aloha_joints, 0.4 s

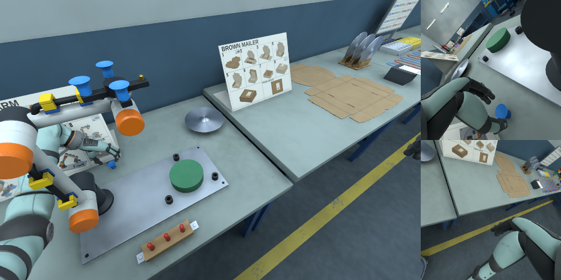R joints 43 134 -15 129 -88 90 -139, 337 -347 327, -28 19 -94, 78 -53 -34, 81, tips 13 -10 103, 18 89 104, 3 90 105. L joints 45 34 18 62 101 -125 -34, 561 381 38, 1 0 -100, -35 94 -1, 40, tips 13 -13 104, 17 -66 105, 3 -65 106. Torso joints 203. Base. Head 0 36. Camera 172 0 555, 69 0 -72, 0 -100 0
[0.777, 0.592, 0.318, 1.087, 1.762, -2.180, -0.597, 0.50, 0.013, -0.013, 0.104, 0.017, -0.066, 0.105, 0.003, -0.065, 0.106, 0.746, 2.338, -0.266, 2.252, -1.538, 1.571, -2.422, 1.00, 0.013, -0.010, 0.103, 0.018, 0.089, 0.104, 0.003, 0.090, 0.105, 0.203, 0.000, 0.000, 0.000, 0.001, 0.628]

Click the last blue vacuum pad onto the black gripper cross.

[0.780, 0.576, 0.337, 1.085, 1.733, -2.186, -0.606, 0.50, 0.013, -0.013, 0.104, 0.017, -0.066, 0.105, 0.004, -0.065, 0.106, 0.743, 2.336, -0.264, 2.252, -1.539, 1.570, -2.420, 1.00, 0.013, -0.010, 0.103, 0.018, 0.089, 0.104, 0.003, 0.090, 0.105, 0.204, 0.000, 0.000, 0.000, 0.001, 0.628]
